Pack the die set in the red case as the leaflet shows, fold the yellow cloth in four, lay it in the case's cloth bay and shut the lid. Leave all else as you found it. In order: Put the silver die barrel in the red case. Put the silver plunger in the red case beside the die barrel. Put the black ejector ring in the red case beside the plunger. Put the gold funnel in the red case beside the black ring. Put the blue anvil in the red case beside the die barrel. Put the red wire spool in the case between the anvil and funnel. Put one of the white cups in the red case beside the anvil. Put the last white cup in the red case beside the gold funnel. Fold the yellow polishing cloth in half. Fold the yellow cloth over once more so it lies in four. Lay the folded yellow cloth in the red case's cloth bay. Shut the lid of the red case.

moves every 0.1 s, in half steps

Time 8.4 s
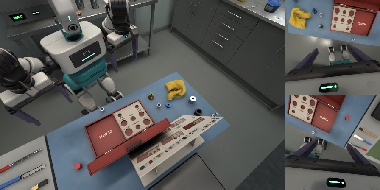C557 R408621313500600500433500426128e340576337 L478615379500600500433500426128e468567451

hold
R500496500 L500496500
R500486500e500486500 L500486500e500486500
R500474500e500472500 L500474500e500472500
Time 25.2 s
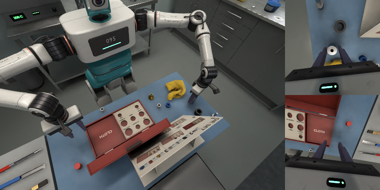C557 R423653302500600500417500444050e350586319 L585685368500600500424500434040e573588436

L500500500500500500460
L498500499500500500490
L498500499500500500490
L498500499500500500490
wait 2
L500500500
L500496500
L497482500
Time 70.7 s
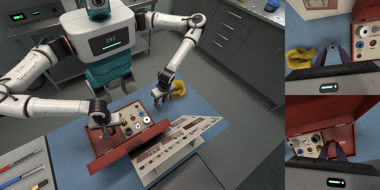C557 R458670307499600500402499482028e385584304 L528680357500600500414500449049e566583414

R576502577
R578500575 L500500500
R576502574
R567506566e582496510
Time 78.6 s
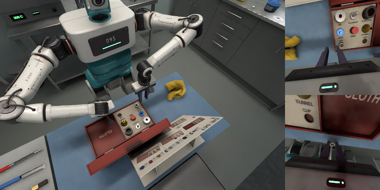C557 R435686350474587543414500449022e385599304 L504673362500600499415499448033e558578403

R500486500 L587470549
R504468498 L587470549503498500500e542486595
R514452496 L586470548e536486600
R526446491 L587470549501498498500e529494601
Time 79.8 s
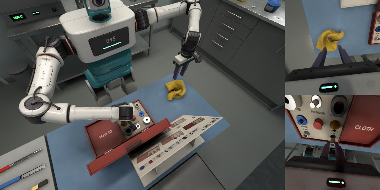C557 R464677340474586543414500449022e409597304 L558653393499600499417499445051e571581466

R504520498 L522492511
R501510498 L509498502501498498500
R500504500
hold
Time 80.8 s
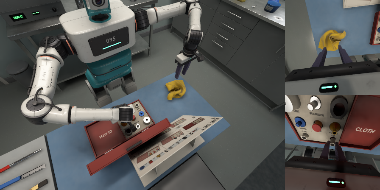C557 R464680340474587543414500449022e410599304 L560653393500600500417500444051e571582468

R500510500
R500512500
R500512500
R500510500
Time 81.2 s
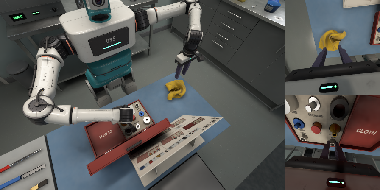C557 R464683340474587543414500449022e410600304 L560653393500600500417500444051e571582468

R500510500
R500510500
R500508500
hold
hold
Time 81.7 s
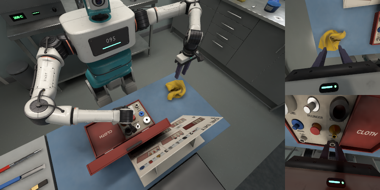C557 R464684340474587543414500449022e410601304 L560653393500600500417500444051e571582468

R500500500
hold
hold
hold
R500500500500500500510
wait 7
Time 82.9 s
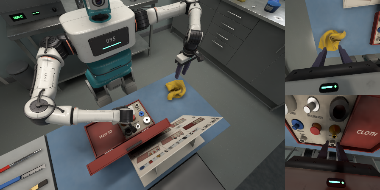C557 R464684340474587543414500449032e410601304 L560653393500600500417500444051e571582468

R500494500
R498478499
R495462496498500499500
R489450491493500496500
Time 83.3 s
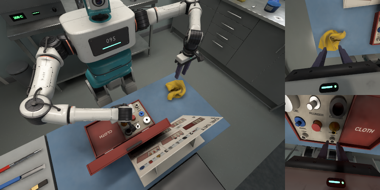C557 R463680340475587543414500449032e409599304 L560653393500600500417500444051e571582468

R486450485485500493518
R486458480478500486500
R483464477473500482500
R477462475470500482500
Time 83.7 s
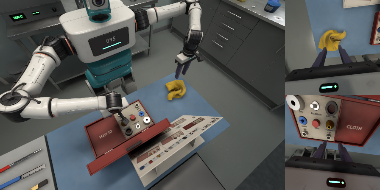C557 R460670336484595528414500449050e398590303 L560653393500600500417500444051e571582468

R477462472470500482500
R477462472470500482500e440460509
R480464475473500485500
R484472481479500490500
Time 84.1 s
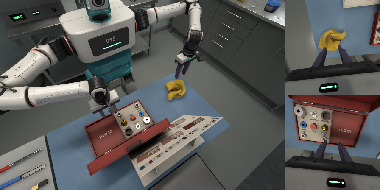C557 R455661330497600506414501449050e385582305 L560653394500600500417500444051e571582468

R489482488487500494500
L500500500
hold
hold
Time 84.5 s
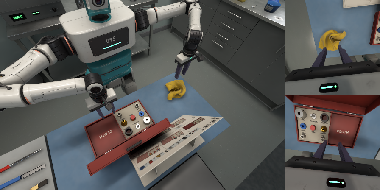C557 R453659328500600500414500449050e382581305 L560653394500600500417500444051e571582468

R500500500
B494500498
B482500493
B468500486
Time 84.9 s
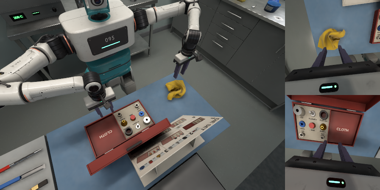C557 R451659330500600500414500450050e380581309 L558653395500600500417500445051e569582469

B456501481
B447501478
B442501476
B442501476
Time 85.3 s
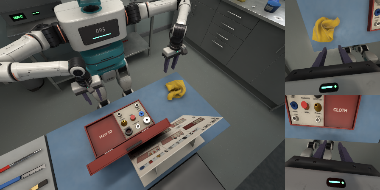C557 R430659352500600500410500456050e360581332 L542653408500600500413500451051e560582479

L498500499 B445501477
B452501480
B463501484
L503500500 B476501490
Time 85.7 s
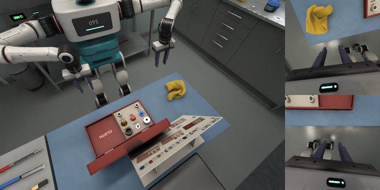C557 R415659369500600500408500461050e343581355 L530653419500600500410500456051e552582490

B490500496
B502500507
L500502497 B509500522
B514500538
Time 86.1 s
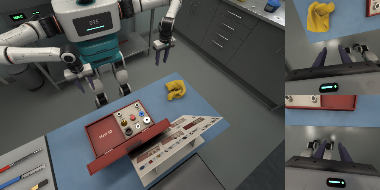C557 R420659368500600500409500458050e345581354 L532653422500600500412500453051e551582494

R503500500 B518501551
R503500500 L502500501 B520501560
L503502503 B522501566
B523502568
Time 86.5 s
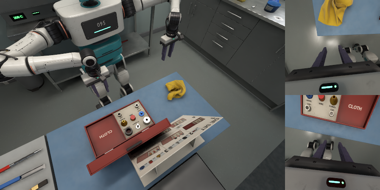C557 R444659363500600500419500441050e371581336 L544653438500600500422500437051e548582510

B522502565
B519501557
B516501546
L498498499 B511500532
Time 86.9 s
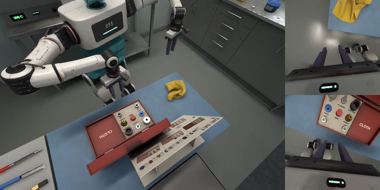C557 R465659362500600500430500429050e400581323 L551653452500600500434500425051e543582526

B505500517
R497500500 L498498496
hold
L500500500
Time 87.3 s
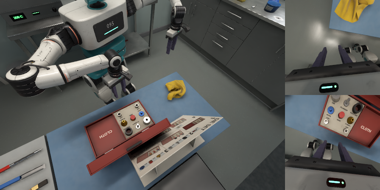C557 R466659362500600500431500428050e404581321 L551653453500600500435500424051e542582528

hold
hold
hold
L510508485
L523518467500500500488
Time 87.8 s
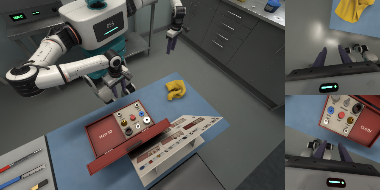C557 R466659362500600500431500428050e404581321 L552653452500600500435500424051e543582527

L537528445
L550536427500502500500
L554540420
L555542418e525498410
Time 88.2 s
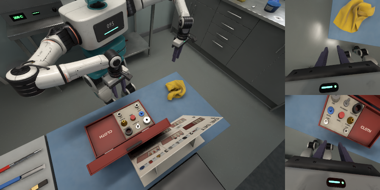C557 R466659362500600500431500428050e404581321 L562661438499600501434500425039e549580510

L555542418e519504411
L555540418e515516410
L551538425498502499500e508520417
L544536437e503520426
